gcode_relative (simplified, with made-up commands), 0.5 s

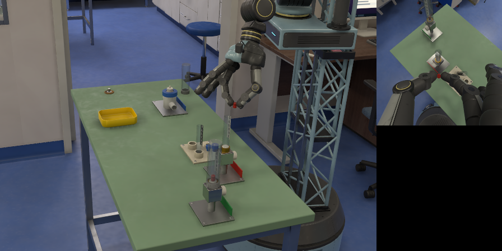R 430 662 221, 26 39 -88, 83 -56 0, 7, tips 0 -17 175, 30 111 168, 0 13 178, -30 109 168. Camera 759 2028 791, -12 -90 -43, -99 12 3

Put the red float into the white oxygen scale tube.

G91 G1 X-0.9 Y5.0 Z6.3 A-0.3 B-0.1 C0.8 S0.0
